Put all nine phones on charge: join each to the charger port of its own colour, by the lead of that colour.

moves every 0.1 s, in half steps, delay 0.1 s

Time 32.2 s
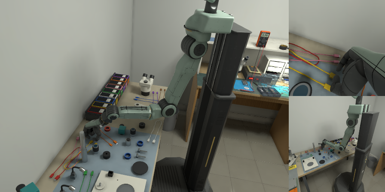C531 R424740507492598484411500546005t522539628i524574631m508553590r487549580e540686532

R487516477
R493520486
R497522495
R500518500
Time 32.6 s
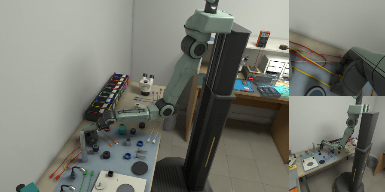C531 R422744503492599485411500546005t522539628i524574631m508553590r487549580e537685530

R502510500
hold
R502506502t499499501
hold
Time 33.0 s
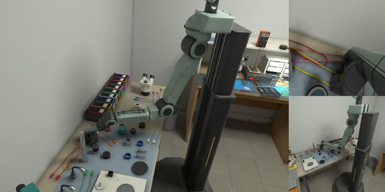C531 R422744503492599485411500546005t523539628i524574631m508553590r487549580e537685530

hold
Rt499501501i500498500
Rt499505501i500495500
hold
R502506502500500500500t499504500i501495500
Rt499503500i501495500
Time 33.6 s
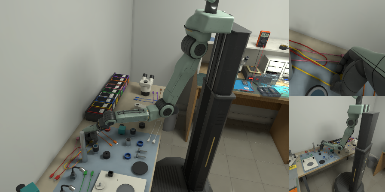C531 R422744503492599485411500546000t523543629i524569631m508553590r487549580e537685530

Rt499503500i501495500
Rt499503500i500495500
Rt499504500
Rt499500500i500499500
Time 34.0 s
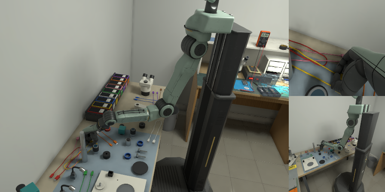C531 R422744503492599485411500546000t523545629i525564631m508553590r487549580e537685530

Rt500502498i501497498m500500499r500500499
Rt500504498i501495497m500500496r500500497
Rr500500496
Rm500500496
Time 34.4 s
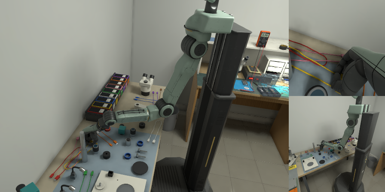C531 R422745503492599485411500546000t523545628i525563631m508553587r487549578e537685530

Rm500500496r500500497
Rm500500496r500501497
R502502502
R502488502
